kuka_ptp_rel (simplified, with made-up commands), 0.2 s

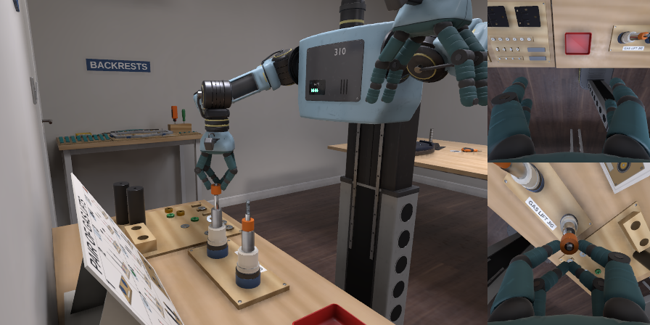R joints 63 34 -76 111 68 -96 112, 407 -85 191, 0 0 -100, 77 -64 0, 20, tips 19 -17 130, 19 19 130, -19 5 130, -19 -5 130. L joints -37 87 67 126 106 -115 127, 321 372 412, 0 0 -100, 0 -100 0, 112, tips 19 66 131, 19 -66 131, -19 -66 131, -19 66 131. Torso joints 774. Base. Camera 758 632 416, -50 -84 -21, -86 51 0

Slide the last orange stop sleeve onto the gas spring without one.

R: PTP_REL {A1 -0.83, A2 -0.13, A3 -0.66, A4 -0.70, A5 -1.07, A6 1.03, A7 -0.36}
R: GRIP(5.3)
R: SET_index({index_x 0.0, index_y -0.5, index_z -1.3})
